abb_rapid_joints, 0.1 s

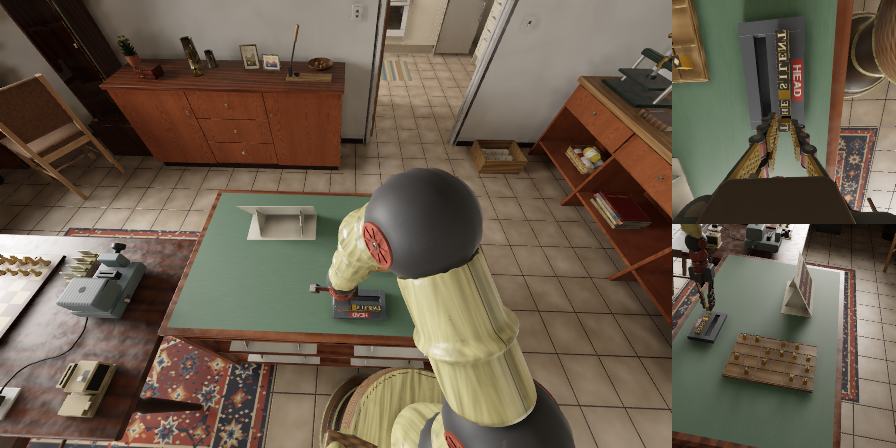R joints -42 15 29 123 -25 8 146, 345 263 70, 12 2 -99, -97 -20 -12, 19. Torso joints 259. Base. Camera 47 213 941, 58 14 -80, 23 -97 0
MoveAbsJ [-42.2,14.6,28.9,123.0,-25.2,8.4,145.7], vmax, fine, tool0;
g_MoveTo 19.4;
Set_torso [258.6];
Set_base [0.0,0.0,0.0];

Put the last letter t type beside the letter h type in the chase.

MoveAbsJ [-42.3,14.4,29.3,122.8,-25.6,8.4,146.1], vmax, fine, tool0;
g_MoveTo 13.7;
Set_base [0.1,0.0,0.0];
